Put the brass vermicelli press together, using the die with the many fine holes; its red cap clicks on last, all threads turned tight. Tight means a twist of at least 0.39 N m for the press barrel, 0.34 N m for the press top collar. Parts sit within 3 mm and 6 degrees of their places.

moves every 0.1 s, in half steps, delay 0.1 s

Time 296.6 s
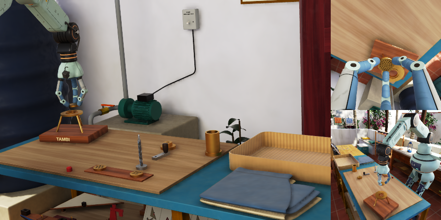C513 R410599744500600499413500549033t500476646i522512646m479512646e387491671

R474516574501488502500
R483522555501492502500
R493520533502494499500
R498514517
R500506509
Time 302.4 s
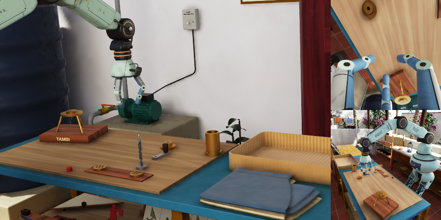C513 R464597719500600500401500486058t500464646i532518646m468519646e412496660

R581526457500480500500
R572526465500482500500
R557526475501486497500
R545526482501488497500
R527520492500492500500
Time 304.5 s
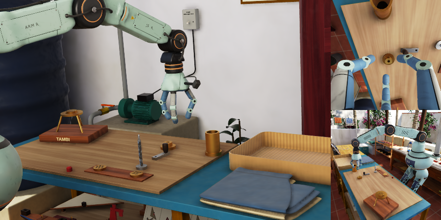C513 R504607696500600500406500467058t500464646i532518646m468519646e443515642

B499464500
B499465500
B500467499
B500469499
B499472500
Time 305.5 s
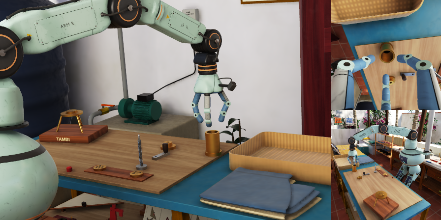C513 R530607678500600500406500467058t500464646i532518646m468519646e469515624

hold
hold
hold
hold
R501506497
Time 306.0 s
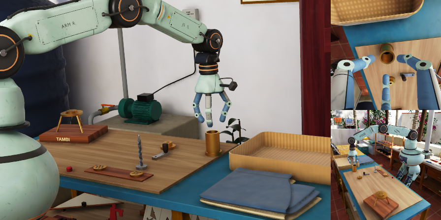C513 R531607678500600500406500467058t500464646i532518646m468519646e470515623

R500514496
R497526495
R498536497
R499540498
R500540500t500504500i496498500m503498500
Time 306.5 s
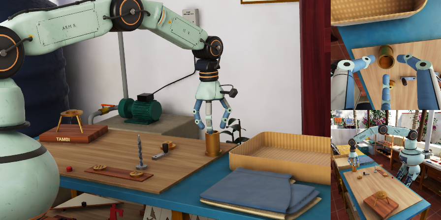C513 R531613677500600500406500467058t500464646i532518646m468519646e471517623

R500530500
R500518500t500504500i496498500
R500508500t500504500i496498500m503498500
Rt500504500i496498500m503498500
Rt500504500i496498500m503498500
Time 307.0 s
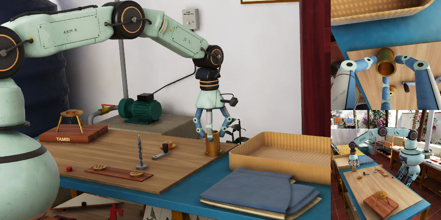C513 R531619677500600500406500467048t500469646i528516646m471517646e471522624

Rt500504500i496498500m503498500
Rt500499500i501500500m503498500
Ri501500500m503498501
Rm503498501
Ri499499500m499500500
Rt500513496i483490493m515491493
R498494497500498500500t500526488i468481481m530483481
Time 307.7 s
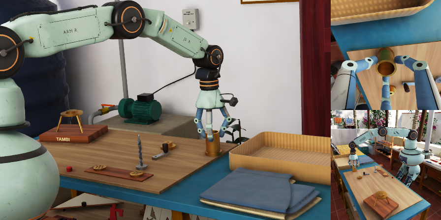C513 R531619677500600500406500467043t500470646i527515647m476514647e471522624

R494486497500496500500t500534482i460477470m539478470
R486470496500494500500
R476454498500492500500t500532482m538479471
R461440504500486500500
R445438512500484500500
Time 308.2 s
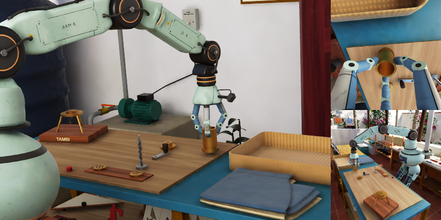C513 R528615676500600500407500463037t500473645i523514646m478512646e470513624

R428440527500482500500
R417448537500478500500
R418458546500478500500
R416464551498478501500
R416470554498480501500
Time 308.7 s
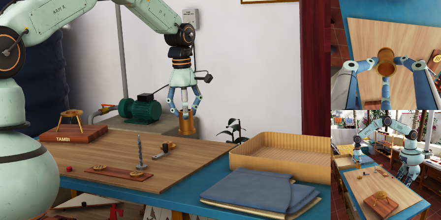C513 R508601684501600501416501446037t500474645i523515646m478513646e459495627

R415474557501480502500
R416476558501478502500
R418480557500478500500
R417482560500480500500
R417482560500480500500
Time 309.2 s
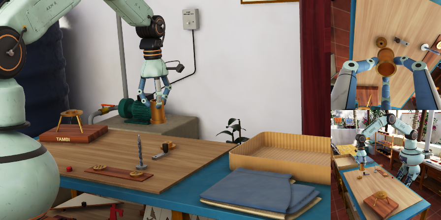C513 R485595699500600500428500430037t500474645i523515646m478513646e446491633

R417484560501478502500
R418486562501478502500
R418486562500478500500
R418486562500480500500
R424484556500482500500
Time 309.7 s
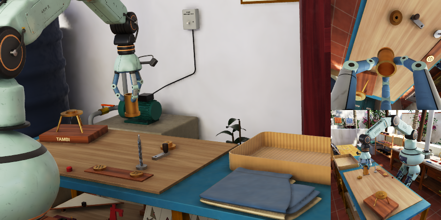C513 R463592716500600500444500417037t500474645i523515646m478513646e435495641

R431486550501482502500
R446486539501486502500
R459488530500488500500
R474488519
R483488510500496500500
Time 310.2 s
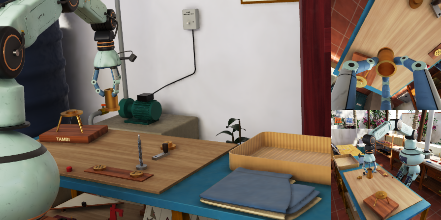C513 R446589728500600500457500410037t500474645i523515646m478513646e426503647

R492490502
hold
R502496499
hold
Rt500531483i462476471m538480471
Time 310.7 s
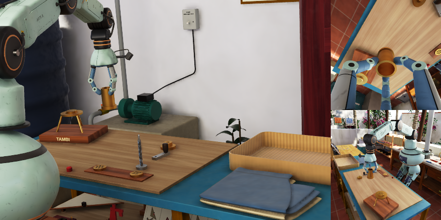C513 R443587730500600500459500409037t500474645i523515646m478513646e425504648

B500503500
B500508500
B501514500
B501520499
B501524499
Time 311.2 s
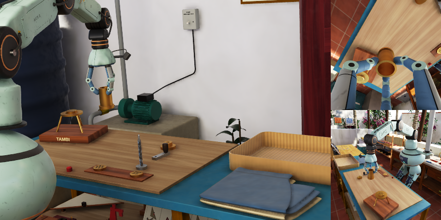C513 R440587732500600500459500409037t500474645i524514646m478513646e422504649

B501528499
B502531500
B502533500
B502535499
B501536499
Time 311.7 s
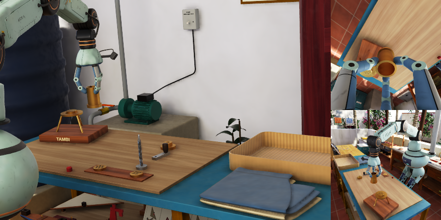C513 R427588742500600500458500409037t500474645i524514646m478513646e410504659

B501536499
B502534499
B502532499
B501529499
B501526499
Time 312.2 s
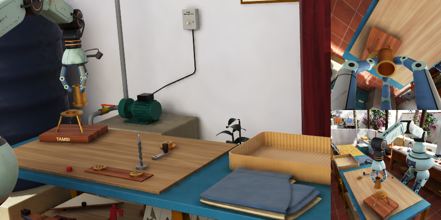C513 R414588752500600500458500409037t500474645i524514646m478513646e395504670

B501521500
B501516500
B501510500
B500505500
hold
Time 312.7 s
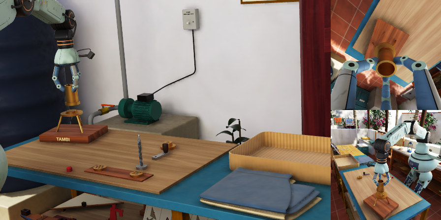C513 R406588759500600499458500409037t500474645i524514646m478513646e387504677

hold
hold
hold
hold
hold
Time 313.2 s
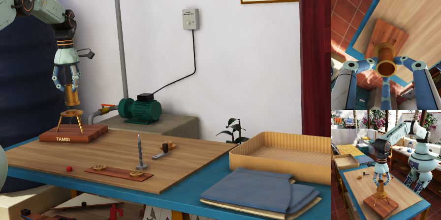C513 R406588758500600500458500409037t500474645i524514646m478513646e386504677

R495500498
R490504499
R492508502
R496510505
hold
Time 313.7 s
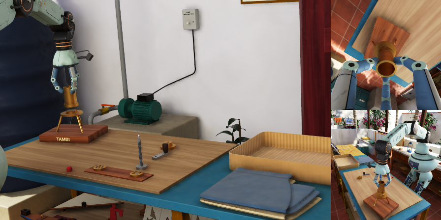C513 R404590759500600499458500409037t500474645i524514646m478513646e386504677

R500498500
hold
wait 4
R498502501
R498508501
R498510501
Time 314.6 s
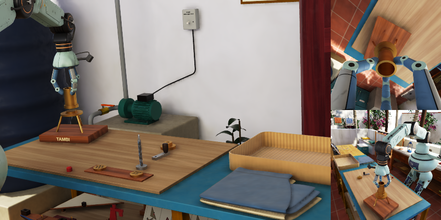C513 R404591759500600500458500409037t500474645i524514646m478513646e386506677

R500510500
R500510500
R500508500
hold
hold
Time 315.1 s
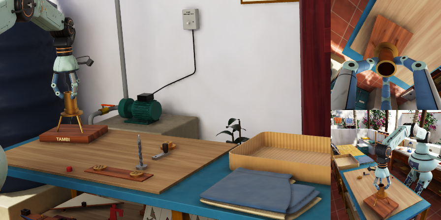C513 R404595759500600499458500409037t500474645i524514646m478513645e386508678

hold
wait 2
R500496500502522499500
R502496499502548499500
R502498499500574500500
R502498499500592500500
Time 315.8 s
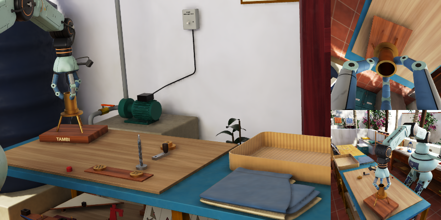C513 R404595759500600500443500418037t500474645i524514646m478513645e386507678

R502498499500598500500
R502500499499600498500
R502500499499602498500
R501498497501602497500
R501498497502602499500
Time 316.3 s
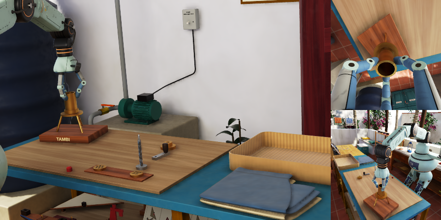C513 R404595759500600500401500485037t500474645i524514646m479513645e386508678

R499500498500600500500
R499500498500600500500i461477470
R499498498499598498500
R499498498499600498500
R499500498500600500500
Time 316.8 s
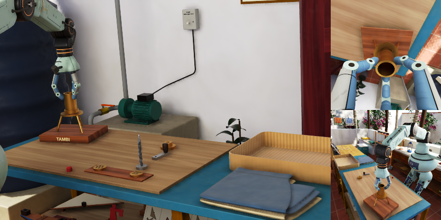C513 R404595759500600500438500578037t500474645i524514646m478513645e386508678

R499498498500600500500
R499498498499602498500
R497500499499600498500
R497498499500600500500
R497498499500600500500
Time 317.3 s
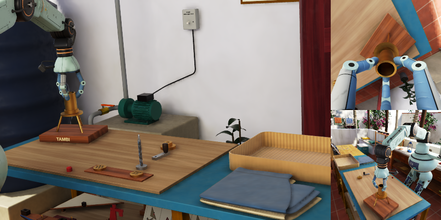C513 R404595759500600500518500598037t500474645i523514646m478513645e386508678

R497500499499600498500
R497498499499598498500
R498498501500596500500
R498498501500580500500
R498498501500558500500
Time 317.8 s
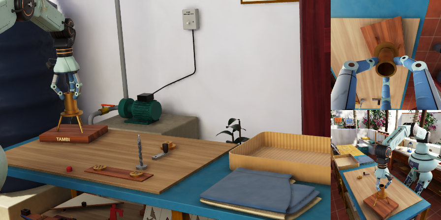C513 R404595759500600500593500536037t500474645i523514646m478513645e386508678

R498498501500530500500
R498498501500510500500
hold
hold
R498500501500546500500
